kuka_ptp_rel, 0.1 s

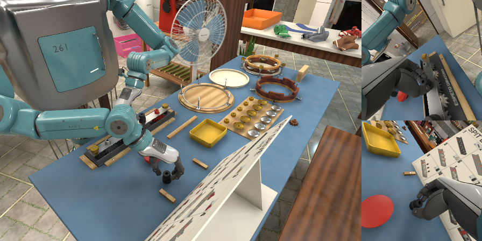R joints 52 12 -56 70 34 -56 16, 581 -39 36, -1 0 -100, 87 50 0, 29, tips 15 25 124, 24 69 125, 7 69 125. L joints 39 30 -63 119 47 -66 -3, 342 9 72, 0 -2 -100, -29 96 -2, 15, tips 15 -32 124, 24 -63 125, 7 -61 125. Torso joints 355. Base. Camera 883 -347 560, -50 62 -60, 77 63 1

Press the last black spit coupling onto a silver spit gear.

R: PTP_REL {A1 -0.08, A2 -0.03, A3 -0.01, A4 -0.16, A5 -0.02, A6 0.19, A7 -0.07}
R: GRIP(20.7)
R: SET_thumb({thumb_x 0.1, thumb_y 2.4, thumb_z 0.0})
R: SET_index({index_x 0.0, index_y -2.0, index_z 0.0})
R: SET_middle({middle_x 0.0, middle_y -2.0, middle_z 0.0})
L: GRIP(0.3)
